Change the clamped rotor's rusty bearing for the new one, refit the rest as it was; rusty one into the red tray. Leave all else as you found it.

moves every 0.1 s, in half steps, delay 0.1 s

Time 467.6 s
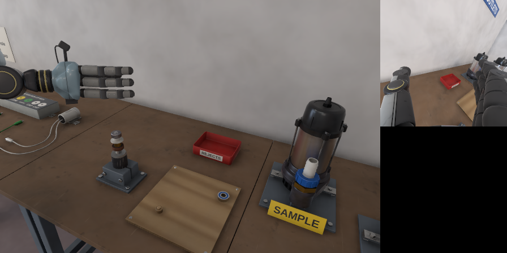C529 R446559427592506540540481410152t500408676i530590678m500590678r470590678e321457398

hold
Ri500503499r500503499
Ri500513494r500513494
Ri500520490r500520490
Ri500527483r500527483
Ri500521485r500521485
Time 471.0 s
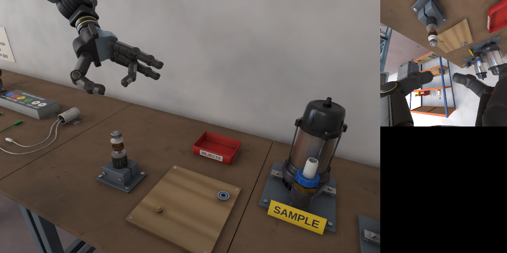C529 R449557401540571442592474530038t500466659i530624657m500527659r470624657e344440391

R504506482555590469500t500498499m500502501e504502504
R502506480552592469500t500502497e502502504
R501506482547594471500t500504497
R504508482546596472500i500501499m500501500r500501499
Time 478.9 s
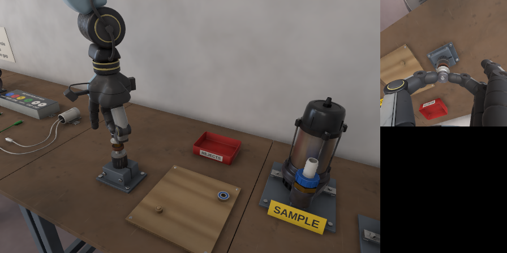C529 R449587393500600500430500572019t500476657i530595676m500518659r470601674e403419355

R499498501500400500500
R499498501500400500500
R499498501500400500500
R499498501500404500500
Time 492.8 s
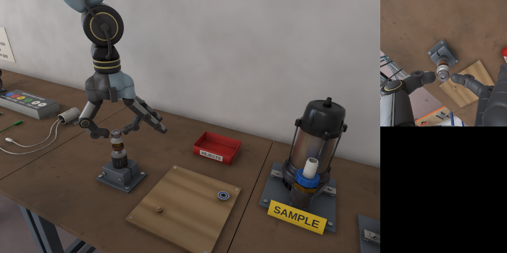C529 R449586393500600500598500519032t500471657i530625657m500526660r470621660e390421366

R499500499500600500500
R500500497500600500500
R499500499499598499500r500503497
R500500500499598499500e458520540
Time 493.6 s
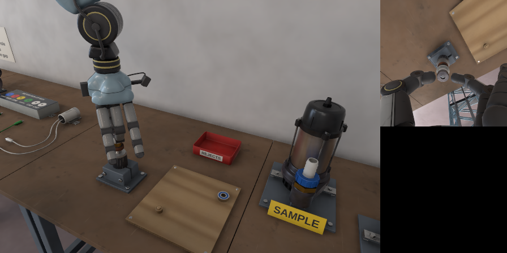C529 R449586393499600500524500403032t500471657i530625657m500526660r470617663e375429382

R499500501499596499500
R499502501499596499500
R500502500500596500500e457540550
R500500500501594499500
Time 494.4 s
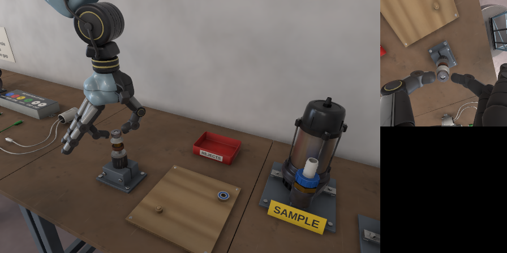C529 R449586393500600500411500454032t500471657i530625657m500526660r470616665e358446401

R500502500500522500500
R500500500
hold
R500500500
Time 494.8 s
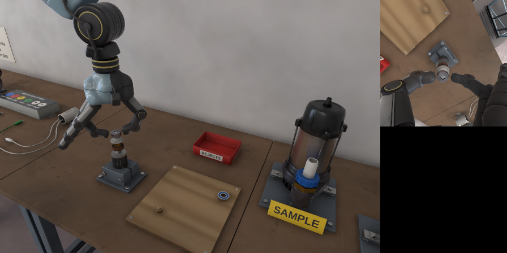C529 R449586393500600500407500463032t500471657i530625657m500526660r470616665e356448402

Rt500501500r500509492
Rt500505500m500496500
hold
Rt500504500m500496500
Rt500499500m500496500
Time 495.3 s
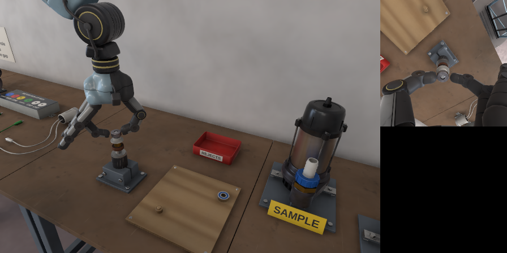C529 R449586393500600500407500463026t500474658i530625657m500523660r470620661e356448402

Rt500498500m500496500
Rt500500499m500499500
Rt500505498i500496504m500494497r500502498
Rt500509496i500493506m500489494r500498501
Rt500509496i500493506m500487493r500495504
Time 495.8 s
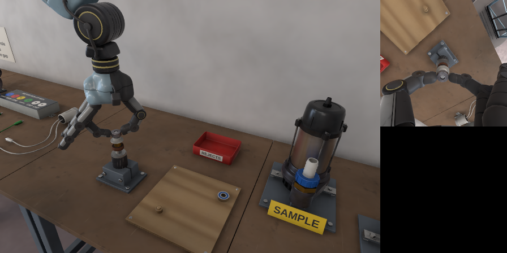C529 R449586393500600500407500463022t500475657i530622660m500520659r470618663e356448402

R500500500500498500500i500492506r500494504
R500500500500478500500t500509497i500492506m500486494r500496503
R501498499500452500500i500492506r500498501e514480483
R501498499500430500500i500492505
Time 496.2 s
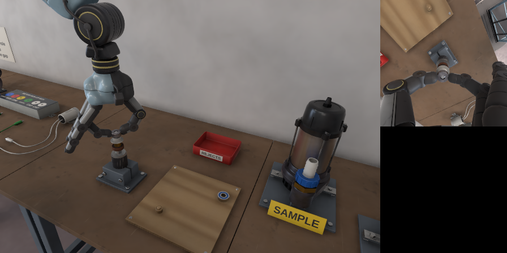C529 R449586393500600500415500447020t500476657i530612667m500519659r470608671e358445401

R500500500500416500500i500492505r500501499
R501500499500408503500i500493504m500486493
R501500499499406501500i500493504r500504498
R500500500500404500500e537462458
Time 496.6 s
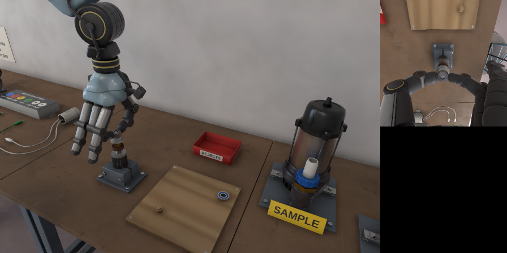C529 R449586393500600500466500406020t500476657i530603673m500519659r470604673e366436392

R499500499501404501500i500495502
R500500500501404501500
R500500500500402500500i500497501r500499500
R500500500500400500500i500496502r500498501
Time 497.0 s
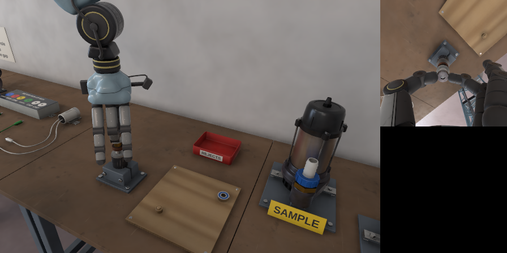C529 R449586393500600500538500408020t500476657i530598675m500519659r470607671e375429382

R500502500500400500500r500497502
R500500500500400500500i500498501r500495503e535482464
R499500499500400500500r500497502
R499502499499398501500
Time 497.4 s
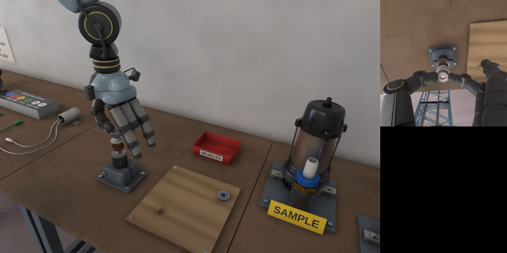C529 R449586393500600500592500460020t500476657i530595676m500520659r470603673e383424373

R499502499499398501500
R499500501501400501500
R499500499501400501500r500501499
R499502499500400500500e524494475
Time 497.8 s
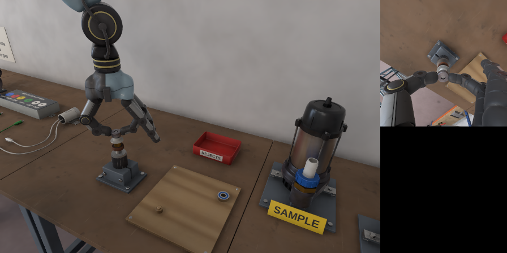C529 R449586393500600500594500535020t500476657i530595676m500520659r470603673e391421366

R497502500500400500500
R497502500500400500500m500485493r500498501
R499502499499400501500
R499502499499400501500r500497502
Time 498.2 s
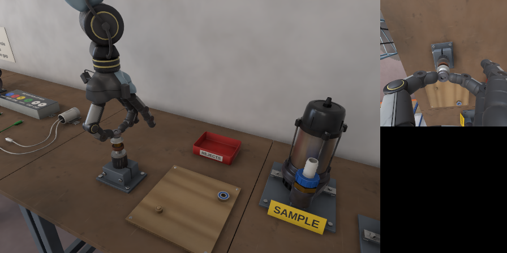C529 R449586393500600500544500590020t500476657i530595676m500520659r470602673e396420360

R499502499501400501500
R499502499501400501500
R499502499500402500500r500500499e519498483
R499502499500404500500
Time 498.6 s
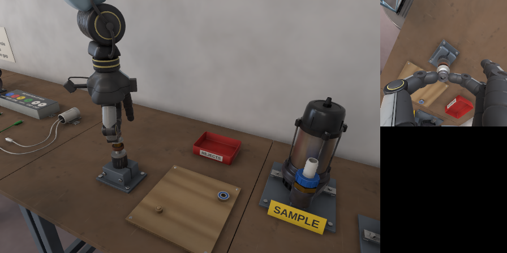C529 R449586393500600500470500595020t500476657i530595676m500520659r470600674e401419355

R499502499501404501500r500499500
R499502499500404503500r500496502
R499502499500404500500
R499502499500404500500
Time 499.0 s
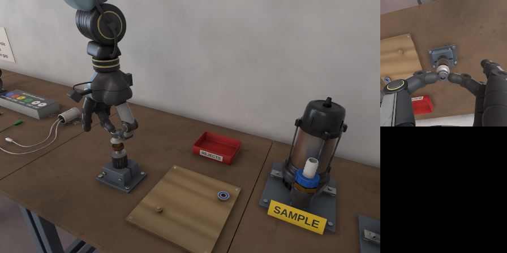C529 R449586393500600500414500551020t500476657i530595676m500519659r470598675e406419350

R499502499500404500500
R499502499500404500500r500498501e518500484
R499502499501406501500
R499502499500412503500
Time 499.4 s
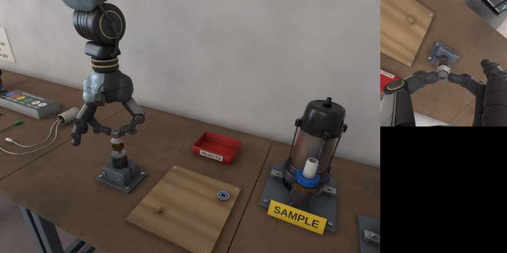C529 R449586393501600500402501481020t500476657i530595676m500519659r470596676e410418346

R499502499500424500500
R497502500500446500500
R497502500500466500500
R499504499500484500500
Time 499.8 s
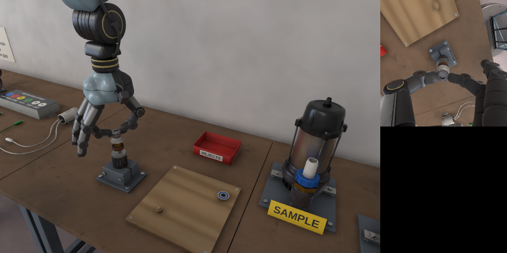C529 R449586393501600500419501441020t500476657i530595676m500519659r470595676e413419343

hold
R497502500
hold
Rt500506498m500490496
R497502500499504501500t500501499m500497499
Rt500499500m500501500
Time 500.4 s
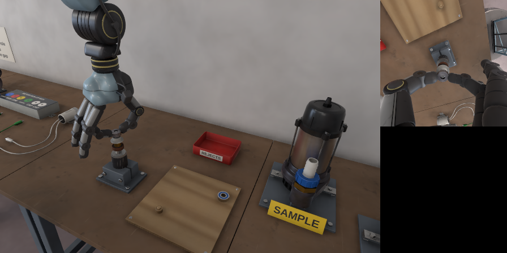C529 R449586393501600500421501439020t500475657i530595676m500519659r470595676e413419343

hold
R500504500500504500500t500499500
R500502500500506500500m500501500
R499502499500514500500t500496500m500503500
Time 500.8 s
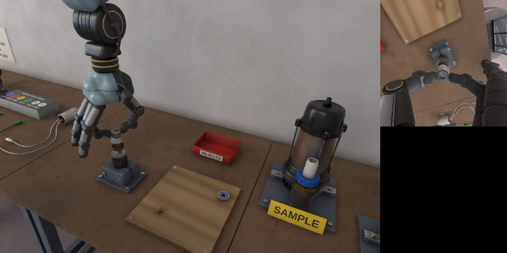C529 R449586393500600500420500441024t500474657i530595676m500521660r470595676e413419343

R499500499500536500500t500495500m500505500
R500500500500560500500m500503500
R500500503500578500500t500498500i500505497m500503500r500505497
R500500503500590500500t500501500i500517491r500516491
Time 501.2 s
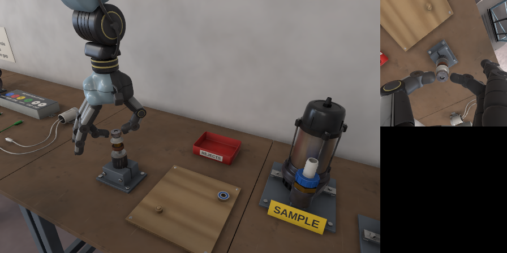C529 R449586393500600500405500470032t500469657i530595676m500525660r470595676e411419345

R500500500499596501500i500520488r500520488
R500500500499596501500t500502501i500519488r500516490
R501500501499596499500i500514490r500514490
R500500500499596499500i500509493r500510492
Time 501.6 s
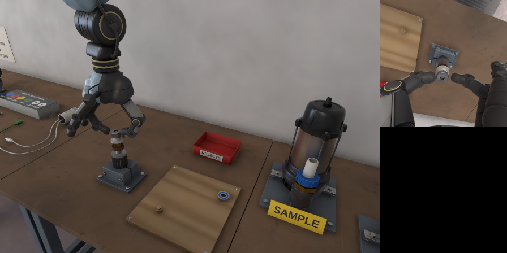C529 R449586393500600500409500540032t500471657i530618663m500526660r470616664e407419350

R500500500500596500500i500504496
R500500500500598500500r500503497
R501500501500598500500i500503497
R501500501499598499500r500501499
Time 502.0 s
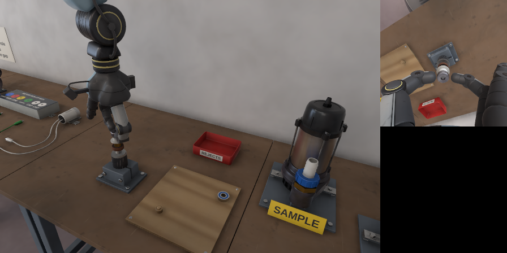C529 R449586393500600500460500592032t500471658i530620661m500526660r470624658e402419354

R501500499499600499500e472504526
R500498500500600500500i500505496
R500498500500600500500
R501500499500600500500i500502498
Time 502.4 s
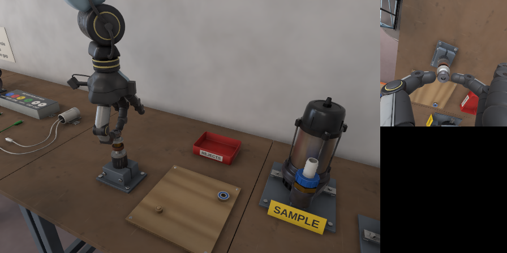C529 R449586393500600500534500594032t500471658i530624658m500526660r470625657e397420359

R500502500500600500500
R501500499499598499500e470508532
R501500499499598499500
R500500500500600500500
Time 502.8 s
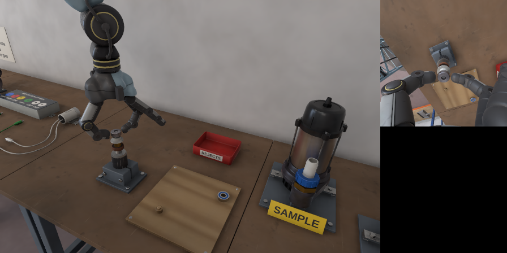C529 R449586393500600500589500545032t500471658i530625657m500526660r470625657e391421365

R501500499500600500500
R500500500499598499500
R497500500499598499500
R499500499499600499500e461516538
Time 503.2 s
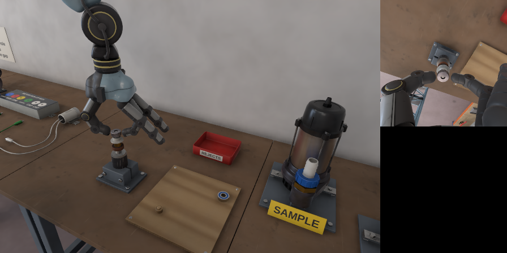C529 R449586393500600500596500471032t500471658i530625657m500526660r470625657e385423371

R501500499500600500500
R500500500501600499500
R499500499500600497500
R497500500499600499500e454528548
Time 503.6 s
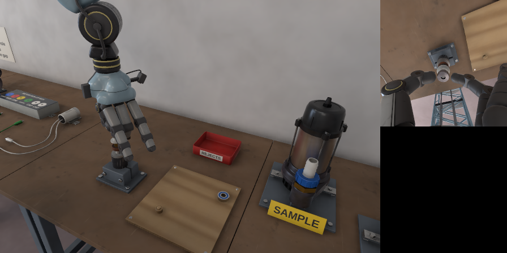C529 R449586393500600501549501413032t500471658i530625657m500526660r470625657e377427379

R499500501500598500500
R500500500500596500500
R500500497500596500500e456538549
R500500500499594499500
